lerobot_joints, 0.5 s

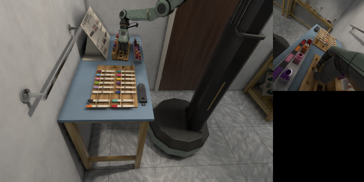R joints 25 36 39 31 -96 -124, 582 -129 796, 0 0 -100, -12 99 0, 8, tips 19 37 149, 21 75 150, 8 53 90, -14 48 79. Torso joints 740. Base. Camera 328 937 1415, 9 -71 -69, -98 -18 6
{"j1.pos": 25.0, "j2.pos": 36.2, "j3.pos": 38.8, "j4.pos": 31.1, "j5.pos": -95.7, "j6.pos": -124.4, "grip.pos": 7, "thumb_x.pos": 19.0, "thumb_y.pos": 37.0, "thumb_z.pos": 148.6, "index_x.pos": 21.0, "index_y.pos": 75.5, "index_z.pos": 150.1, "middle_x.pos": 8.2, "middle_y.pos": 52.7, "middle_z.pos": 89.8, "ring_x.pos": -13.6, "ring_y.pos": 48.4, "ring_z.pos": 79.4, "t1.pos": 740.3, "forward.pos": 0.0, "left.pos": 0.0, "turn_left.pos": 0.0}

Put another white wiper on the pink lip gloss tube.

{"j1.pos": 25.0, "j2.pos": 36.9, "j3.pos": 36.4, "j4.pos": 31.1, "j5.pos": -94.1, "j6.pos": -125.2, "grip.pos": 5, "thumb_x.pos": 19.0, "thumb_y.pos": 39.5, "thumb_z.pos": 148.6, "index_x.pos": 21.0, "index_y.pos": 72.0, "index_z.pos": 150.1, "middle_x.pos": 8.2, "middle_y.pos": 52.6, "middle_z.pos": 89.8, "ring_x.pos": -13.6, "ring_y.pos": 48.4, "ring_z.pos": 79.5, "t1.pos": 740.3, "forward.pos": -0.2, "left.pos": 0.0, "turn_left.pos": 0.0}
